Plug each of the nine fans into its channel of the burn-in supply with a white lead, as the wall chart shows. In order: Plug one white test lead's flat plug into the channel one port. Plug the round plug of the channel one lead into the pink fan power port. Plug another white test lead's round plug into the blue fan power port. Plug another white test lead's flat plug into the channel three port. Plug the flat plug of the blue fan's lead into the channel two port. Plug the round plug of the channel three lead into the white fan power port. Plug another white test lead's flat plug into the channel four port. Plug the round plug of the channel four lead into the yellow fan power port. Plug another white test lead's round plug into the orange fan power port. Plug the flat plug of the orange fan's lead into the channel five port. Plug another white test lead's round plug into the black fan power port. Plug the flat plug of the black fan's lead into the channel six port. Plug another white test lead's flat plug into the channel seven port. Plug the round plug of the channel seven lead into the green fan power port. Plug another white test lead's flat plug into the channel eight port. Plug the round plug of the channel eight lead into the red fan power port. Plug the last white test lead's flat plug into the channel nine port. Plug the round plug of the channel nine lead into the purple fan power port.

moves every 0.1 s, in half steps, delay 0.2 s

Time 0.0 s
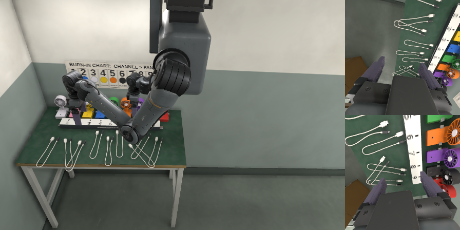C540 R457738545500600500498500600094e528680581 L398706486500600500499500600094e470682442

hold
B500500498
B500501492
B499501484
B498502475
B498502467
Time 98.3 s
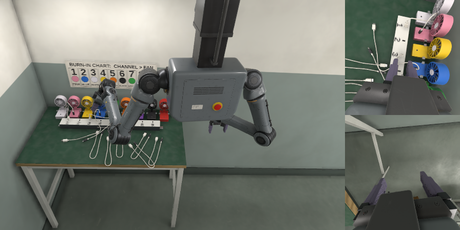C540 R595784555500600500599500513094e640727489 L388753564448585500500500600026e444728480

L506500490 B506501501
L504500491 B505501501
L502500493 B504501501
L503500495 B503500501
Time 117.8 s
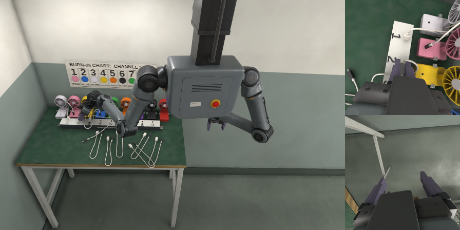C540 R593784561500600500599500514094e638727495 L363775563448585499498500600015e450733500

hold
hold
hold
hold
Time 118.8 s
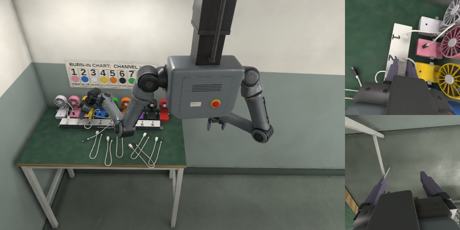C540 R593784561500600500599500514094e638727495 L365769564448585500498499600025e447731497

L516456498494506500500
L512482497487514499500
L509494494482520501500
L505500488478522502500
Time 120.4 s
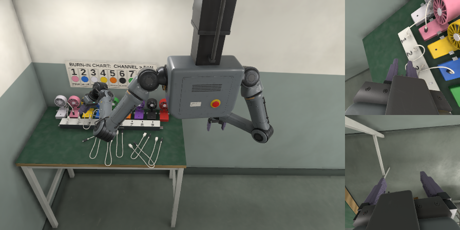C540 R593784561500600500599500514094e638727495 L372753553440579489549547573025e428715475

L506502484477522498500
L504502484477520498500
L502502485477520500500
L502502485477522500500
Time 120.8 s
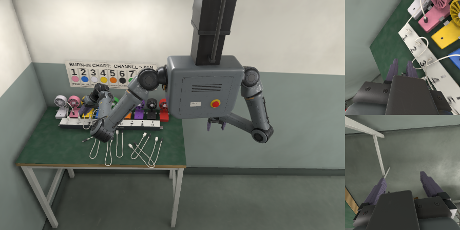C540 R593784561500600500599500514094e638727495 L373753549438577486560559554025e426713471

L504502484477522498500
L504502484475520498500
L504502484475520498500
L502502485477520498500
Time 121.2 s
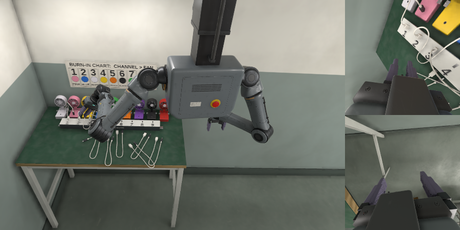C540 R593784561500600500599500514094e638727495 L374753546436575482568566532025e425710469

L502504485477522498500
L505504486477522500500
L505504486477520500500
L503502487481516499500
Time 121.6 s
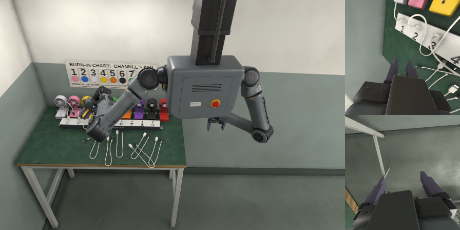C540 R593784561500600500599500514094e638727495 L374754542434572479572569507025e423707466

L502502491487512499500
L501502496494506500500
hold
hold
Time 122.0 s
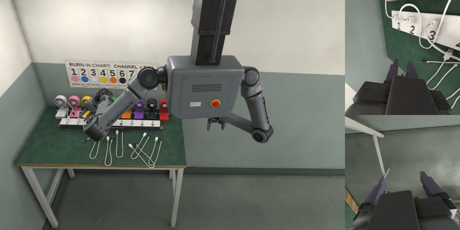C540 R593784561500600500599500514094e638727495 L375754540431569478572568488025e421703464

L501500498493504498500
L500502494487508497500
L501506489481512497500
L502510485476516496500
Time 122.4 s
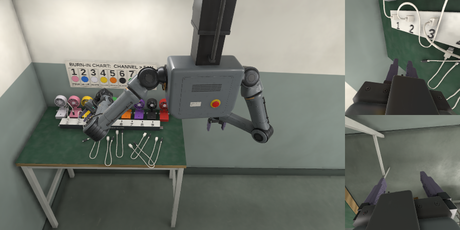C540 R593784561500600500599500514094e638727495 L375754539431569477573567485025e421703464

L504514484474518494500
L504516484474518494500
L505516486474518494500
L505518486474518494500
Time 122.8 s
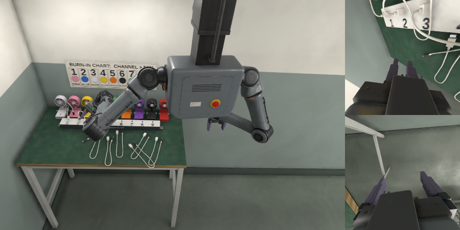C540 R593784561500600500599500514094e638727495 L376757537431567473572560465025e421702463

L502522485474518494500
L502524485474518494500
L505524486474518494500
L505524486474518496500
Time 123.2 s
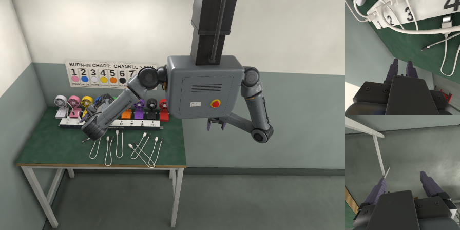C540 R593784561500600500599500514094e638727495 L377760534430564470568550446025e420701463

L503526487474518496500
L503528487474518494500
L503530487473516492500
L503532487473516492500
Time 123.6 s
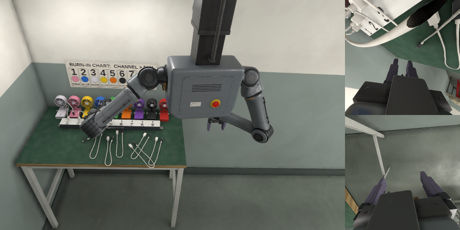C540 R593784561500600500599500514094e638727495 L377766530427560467560532427025e418700465

L503536487473516492500
L503538487473514492500
L503534489478512495500
L504524491486508495500
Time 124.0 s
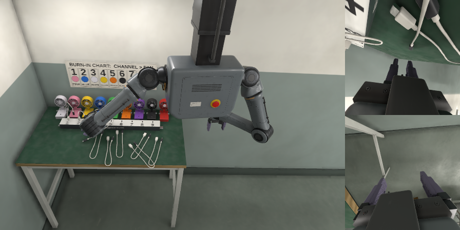C540 R593784561500600500599500514094e638727495 L378773528426557464552515416025e417700467

L501512496493504498500
hold
hold
hold
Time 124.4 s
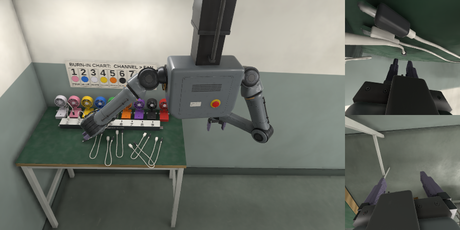C540 R593784561500600500599500514094e638727495 L378779525425554462545500411025e417702470

L502510500500498498500
L502520500500496498500
L502524500500496500500
L500522500500496500500
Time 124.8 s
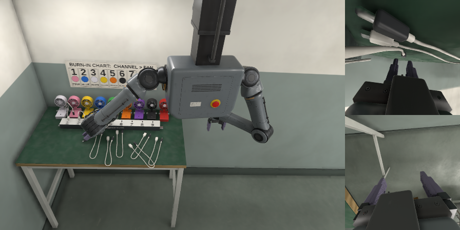C540 R593785561500600500599500514094e638727495 L378781525426555461546499411025e417702470

L500512500
hold
hold
hold
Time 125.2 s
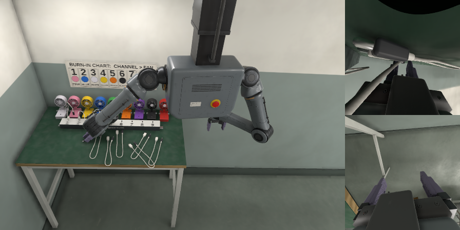C540 R593784561500600500599500514094e638727495 L379784525427555459548499412025e418705472

L500500500500500500475
hold
hold
hold
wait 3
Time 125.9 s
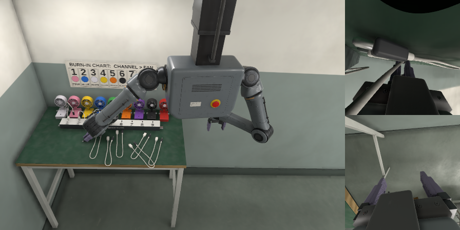C540 R593784561500600500599500514094e638727495 L379784525427555459548499412011e418705472

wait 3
L500488500502498493500
L500474502507494486500
L496466501510490481500
L488462503511488479500
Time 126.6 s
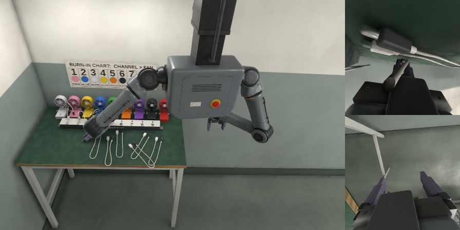C540 R593784561500600500599500514094e638727495 L379782525430558459549499413011e419705470

L475462508515486480500
L464468511518482481500
L453472516516482481500
L448474522515482480500
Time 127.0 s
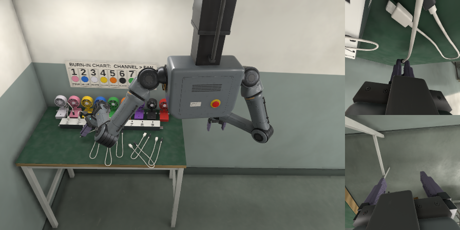C540 R593784561500600500599500514094e638727495 L375775527445573460558499419011e432714464

L446478522517482479500
L448482522518482481500
L454486520516482483500
L457488519519482485500
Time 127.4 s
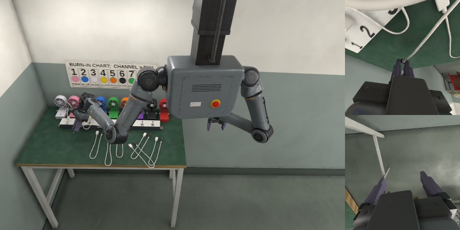C540 R593784561500600500599500514094e638727495 L363770531464586464569499428011e441726479

L461490518520480489500
L465492517521478493500
L465492515521478495500
L463492516523478492500
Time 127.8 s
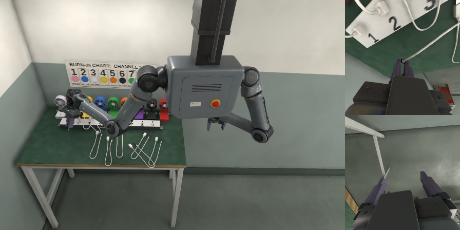C540 R593784561500600500599500514094e638727495 L354767535478594473579501439011e439727495

L463490516523478492500
L465490515521478493500
L466492513521478493500
L467494515521478493500
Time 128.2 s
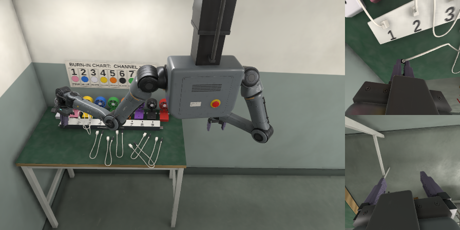C540 R593784561500600500599500514094e638727495 L346765538488598487589505454011e434724506

L467492517521478493500
L471492516521478493500
L475494517523478492500
L478498518523478492500
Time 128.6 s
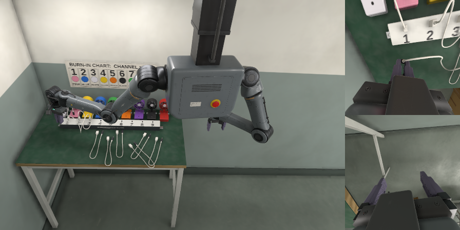C540 R593784561500600500599500514094e638727495 L340764541494600500595505469011e429719514

L478496518521478493500
L480494519521478493500
L485496522521476493500
L487498524519476495500
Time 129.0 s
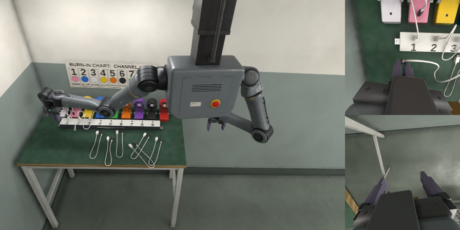C540 R593784561500600500599500514094e638727495 L334763546500598519599502489011e424713520

L490502527518474499500
L491504531517474504500
L492506535516472504500
L489506540516472504500
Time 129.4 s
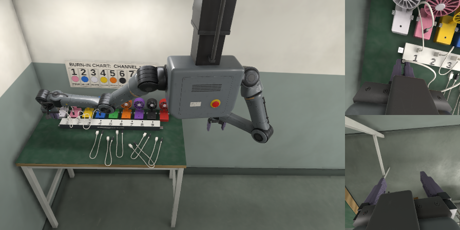C540 R593785561500600500599500514094e638727495 L331763552497594533600500508011e422710524

L490510544516472504500
L491512546516472506500
L490516548516472506500e520496538
L489518552516474504500
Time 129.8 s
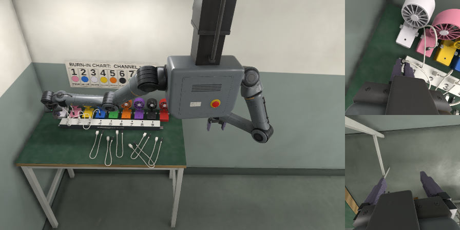C540 R593784561500600500599500514094e638727495 L329765559487590542596501527011e426711530

L488522557511476503500
L487528555509478504500
L487532547505484503500
L489530536500490502500
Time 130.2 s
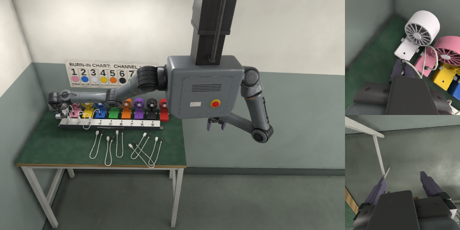C540 R593784561500600500599500514094e638727495 L326770573474584548588500548011e429710538

L490516519
L498504507500500500500
hold
hold
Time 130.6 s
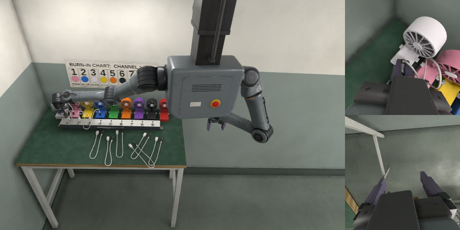C540 R593784561500600500599500514094e638727495 L324775579470583547584500553011e427707539

L501502498
L501506498502500500500
L500508498
L500508498
L500508500
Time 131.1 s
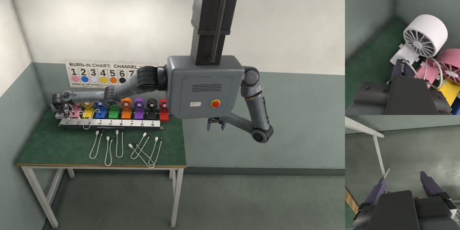C540 R593784561500600500599500514094e638727495 L325776579470583548585499553011e427707539

L502508500
L500506500
hold
hold
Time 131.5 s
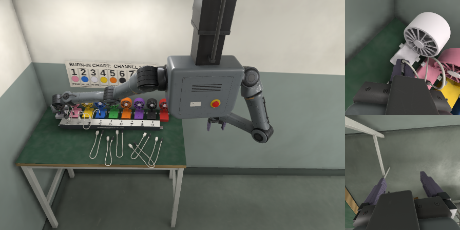C540 R593784561500600500599500514094e638727495 L324777579470582548585500553011e427707538

L502508500
L502510500
L501512498
L501514498
L502516500
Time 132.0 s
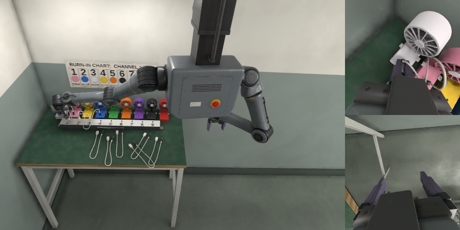C540 R593784561500600500599500514094e638727495 L324777579470582548585499553011e426707538

L502514500
hold
L502510500
hold
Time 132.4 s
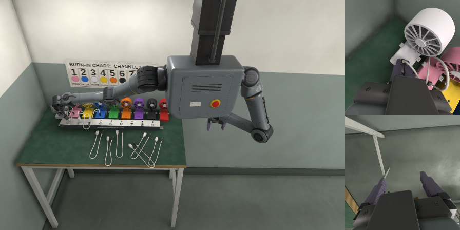C540 R593785561500600500599500514094e638727495 L324778579470582549585499553011e426706537

hold
L502506500
L502502500
L502498500
L502496500
L502494500
hold
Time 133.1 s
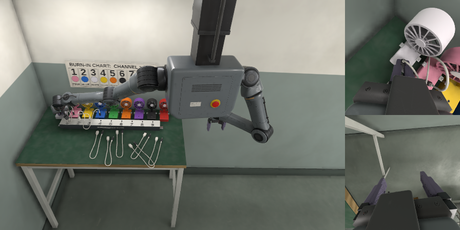C540 R593784561500600500599500514094e638727495 L324778579470583548585500553011e426707538

hold
L501494498500500500514
hold
hold
hold
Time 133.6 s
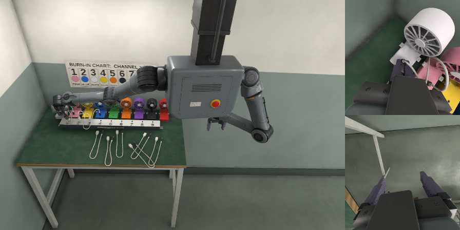C540 R593784561500600500599500514094e638727495 L324778579469583547584501554011e426707538

hold
hold
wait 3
Le500510485
Le499518473
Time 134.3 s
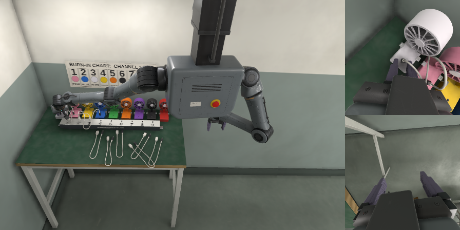C540 R593784561500600500599500514094e638727495 L325778579470583548585500553025e427707538

L500502498e499518471
Le495514472
Le493510471
Le490508469
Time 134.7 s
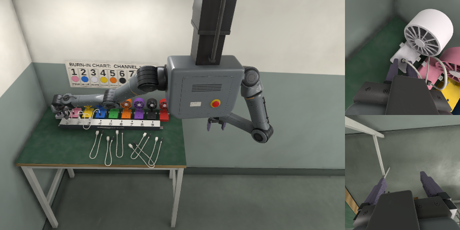C540 R593785561500600500599500514094e638727495 L324778579470583547584500554025e427710533

Le488504470
Le486500470
Le482496470
Le480494470
